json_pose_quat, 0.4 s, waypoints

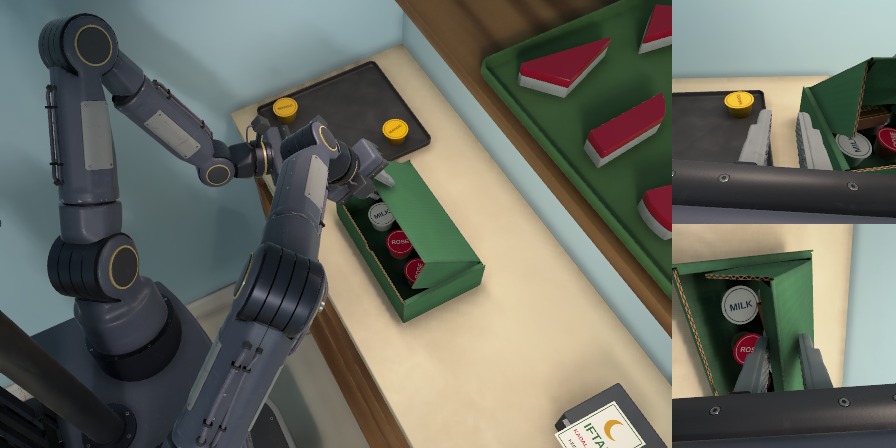R 558 165 159, 56 1 -83, 83 1 56, 25. L 521 301 129, 96 -16 -25, -17 -98 -2, 22. Base. Camera 230 -465 1194, 18 49 -85, 90 -44 -6
{"right": {"position": [0.558, 0.165, 0.159], "rotation": [0.204, 0.673, 0.680, 0.207], "gripper": 0.025}, "left": {"position": [0.521, 0.301, 0.129], "rotation": [0.045, 0.786, -0.074, 0.612], "gripper": 0.022}, "base": [0.000, 0.000, 0.000]}

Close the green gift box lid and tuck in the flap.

{"right": {"position": [0.543, 0.164, 0.128], "rotation": [0.285, 0.644, 0.649, 0.287], "gripper": 0.024}, "left": {"position": [0.546, 0.309, 0.144], "rotation": [0.078, 0.830, -0.140, 0.534], "gripper": 0.028}}
